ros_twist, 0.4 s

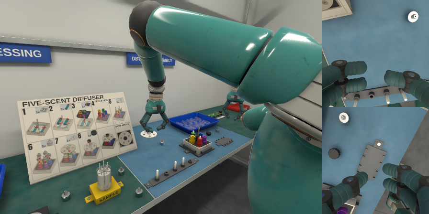R 396 -331 149, 0 1 -100, -91 -42 0, 19, tips 0 -19 146, 12 18 147, -12 18 147. L 519 120 127, 0 0 -100, -26 -97 0, 20, tips 0 19 129, 12 -18 131, -12 -18 131. Base. Camera 2 522 436, 74 -61 -28, -63 -78 5

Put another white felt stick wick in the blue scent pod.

right_twist: {linear: {x: 0.000, y: 0.000, z: 0.000}, angular: {x: 0.00, y: 0.00, z: 0.00}}
right_gripper: {position: 0.019}
right_thumb: {thumb_x: 0.000, thumb_y: 0.000, thumb_z: 0.000}
right_index: {index_x: 0.000, index_y: 0.000, index_z: 0.000}
right_middle: {middle_x: 0.000, middle_y: 0.000, middle_z: 0.000}
left_twist: {linear: {x: 0.000, y: 0.000, z: 0.000}, angular: {x: 0.00, y: 0.00, z: 0.00}}
left_gripper: {position: 0.121}
left_thumb: {thumb_x: 0.000, thumb_y: 0.136, thumb_z: 0.037}
left_index: {index_x: 0.000, index_y: -0.126, index_z: 0.039}
left_middle: {middle_x: 0.000, middle_y: -0.128, middle_z: 0.039}
cmd_vel: {linear: {x: 0.000, y: 0.000}, angular: {z: 0.000}}
